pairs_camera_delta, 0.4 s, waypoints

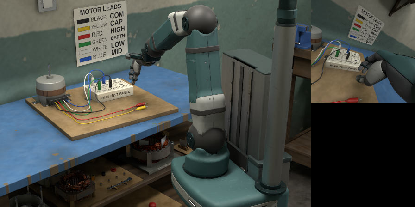R -87 -96 1946, -29 82 50, -11 -54 83, 16, tips 15 31 124, 24 62 125, 6 63 125. Base. Camera 760, 0 -93 -37

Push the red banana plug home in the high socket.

position x=+25 y=+36 z=-14 rotation rx=-6.1 ry=-7.7 rz=-23.9 thumb thumb_x=+0 thumb_y=+0 thumb_z=+0 | base forward=+0 left=+0 turn_left=+0.0
